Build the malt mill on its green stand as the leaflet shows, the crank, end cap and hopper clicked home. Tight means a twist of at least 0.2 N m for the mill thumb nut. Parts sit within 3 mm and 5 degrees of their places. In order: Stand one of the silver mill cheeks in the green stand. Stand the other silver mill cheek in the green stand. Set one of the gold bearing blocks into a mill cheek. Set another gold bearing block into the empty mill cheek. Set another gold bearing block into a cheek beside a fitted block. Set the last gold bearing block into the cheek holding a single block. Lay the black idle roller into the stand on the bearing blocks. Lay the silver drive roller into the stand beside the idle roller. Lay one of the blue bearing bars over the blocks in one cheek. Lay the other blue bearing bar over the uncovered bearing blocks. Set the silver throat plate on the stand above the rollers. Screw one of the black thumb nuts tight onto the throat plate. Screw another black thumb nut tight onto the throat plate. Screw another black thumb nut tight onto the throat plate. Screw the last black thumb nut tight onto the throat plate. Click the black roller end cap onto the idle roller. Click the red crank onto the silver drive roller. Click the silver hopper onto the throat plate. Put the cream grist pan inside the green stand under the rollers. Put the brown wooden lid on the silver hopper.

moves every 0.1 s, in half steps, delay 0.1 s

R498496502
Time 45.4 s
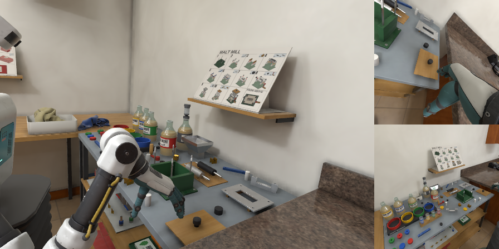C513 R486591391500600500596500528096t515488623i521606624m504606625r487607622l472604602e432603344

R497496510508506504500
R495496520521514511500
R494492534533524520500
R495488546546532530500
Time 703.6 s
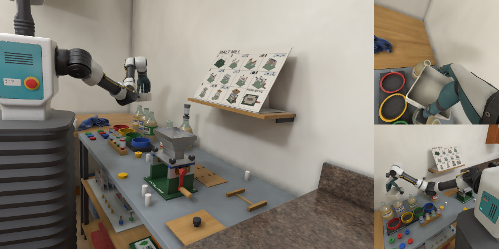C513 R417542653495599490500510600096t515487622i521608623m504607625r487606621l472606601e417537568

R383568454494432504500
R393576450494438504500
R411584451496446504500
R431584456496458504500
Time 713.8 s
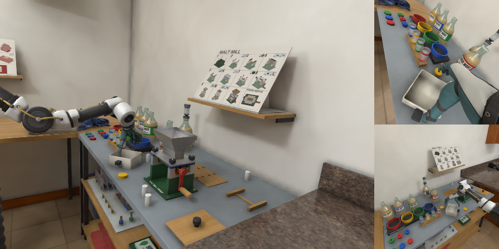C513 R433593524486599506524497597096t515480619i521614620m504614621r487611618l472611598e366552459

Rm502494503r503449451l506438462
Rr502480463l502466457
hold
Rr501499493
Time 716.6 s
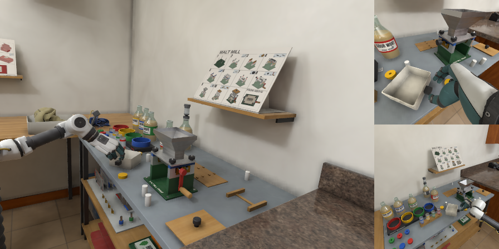C513 R425598502514584552597500474038t515520625i524573625m506573625r490540566l479539560e334577434

hold
hold
hold
R499516510500502500500
R499534520
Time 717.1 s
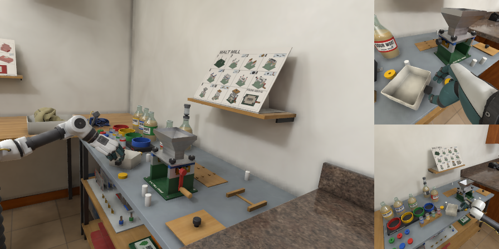C513 R426600503515584552596500473038t515520625i524573625m506574625r490540566l479539560e333577435

R499542526498502500500
R503534524t500507500i500496500m500495500
R503520516
R500506506i500496500m500495500
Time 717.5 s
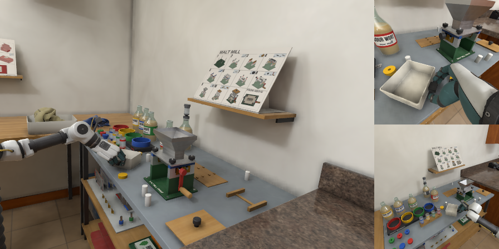C513 R426607507515585551596500473030t515525625i524570625m506570625r490540566l479539560e331578440

Rt500506500i500496501m500495500
R498496498500502500500t500505500i500496500m500495500
R498496500t500505500i500495500m500494500
R498496502500500500500t500501500i500493500m500499500
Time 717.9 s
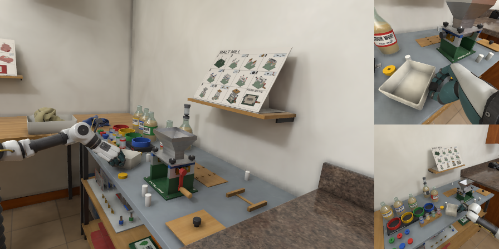C513 R426607507515585551596500472022t515529625i524566626m507566626r490540566l479539560e331578441

Rt500507498i500497499m500497498r500500499l500500499
Rt502519493i499493497m499492496r500500498l500500498
Rt503530488i498489495m499487494r500500497l501500497
Rt503531487i498486495m499485494r500500497
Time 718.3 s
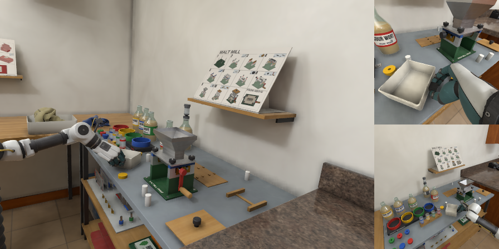C513 R426607508515585551596500472019t515531624i524565625m506565625r490540565l479539558e332578441

Rt503529488r500500497l501501497
R498490500r500500497
R498476500r500500497l501500498
R498466500r500500497l500500498
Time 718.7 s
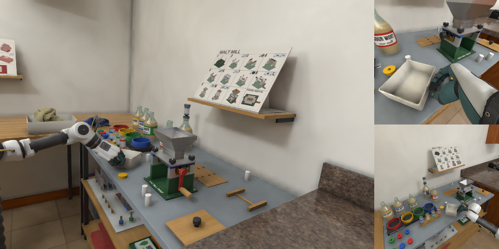C513 R426606507515585551596500472018t515532624i524565625m506565625r490540561l479540555e332578441

R498464500
R496472500i498485495r500501497l500500498
hold
Rl500501498
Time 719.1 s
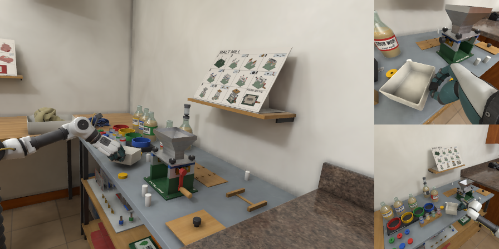C513 R426601507515585551596500472018t515532624i524565625m506565625r490540558l479540553e333577441

hold
R498496500r499501499
R498492496
R495472482498508500500r500501499l500501499
R492452462494516502500
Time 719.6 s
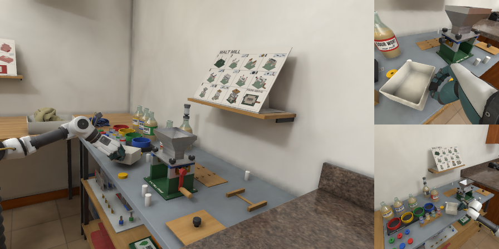C513 R426600507515585551596500472018t515532624i524565625m506565625r490541557l478541552e333577440

R493438440488526503500
R496438424486532505500t504529488r499502499
R503444404484542507500
R510452387484548509500
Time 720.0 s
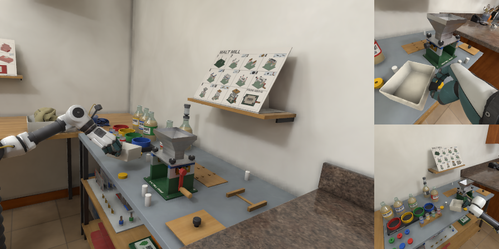C513 R426590494521588541589500455018t515532624i524565625m506565625r490542556l478542551e335577437

R524464383485548511500
R538474384487546511500
R554482391488542509500
R565490398490538509500
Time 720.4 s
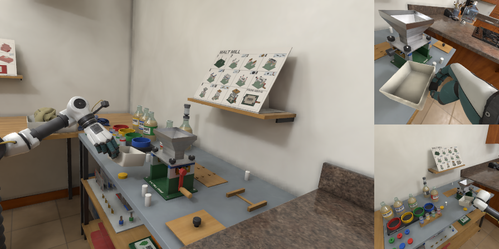C513 R433584468526594524568500427018t515532624i524565625m506565625r489543555l478542551e348569424

R563496414492530506500
R556500431494522504500
R549506449
R544510464
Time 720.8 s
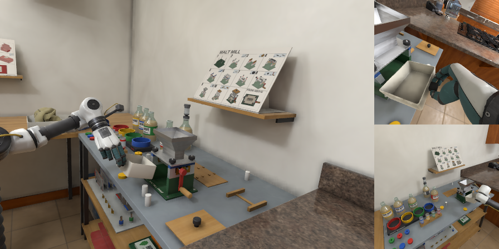C513 R445585453525595517556499417018t515532624i524565625m506565625r489543556l478542551e357562418

R535514478
R526514491
R514508499
hold
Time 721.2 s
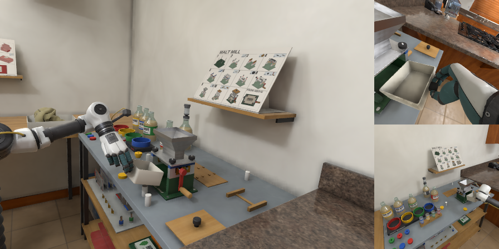C513 R451588450525595516556499417018t515532624i524565625m506565625r489543556l478542551e359560419

hold
hold
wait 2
R498496502
R500496506498500500500
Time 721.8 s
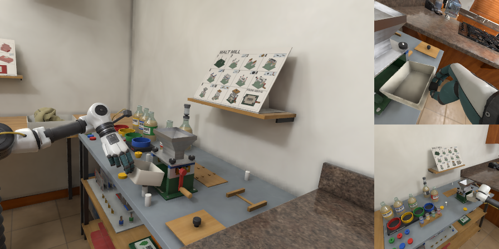C513 R451588450526595516556499417018t515532624i524565625m506565625r489543556l478542551e359560419

R504498508
R506498508
R506500506
R506500508500500498500
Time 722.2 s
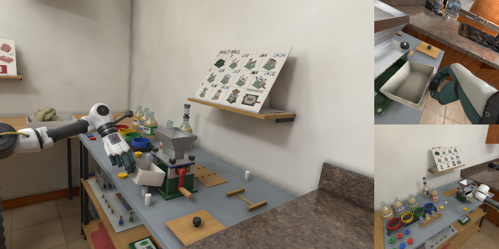C513 R452589452525596515556499417018t515532624i524565625m506565625r489543556l478542551e359561422

R506500506
R506498506
R506498506
R506500508
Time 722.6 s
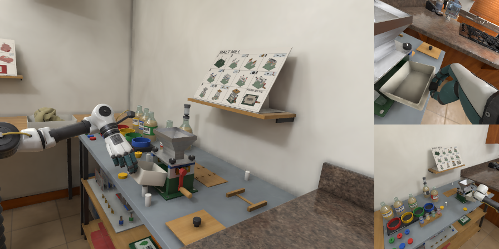C513 R454589452526595515556498417018t515532624i524565625m506565625r489543556l478542551e359561424

R506500508
R506500508
R506498506
R504498506
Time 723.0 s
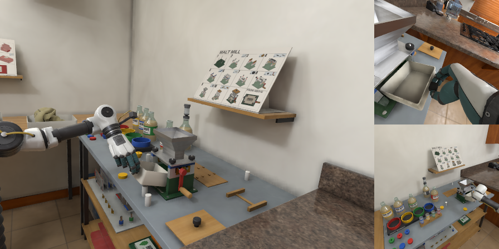C513 R456590454526595515556498417018t515532624i524565625m506565625r489543556l478542551e360561428

R502498504
hold
hold
hold
R506498506
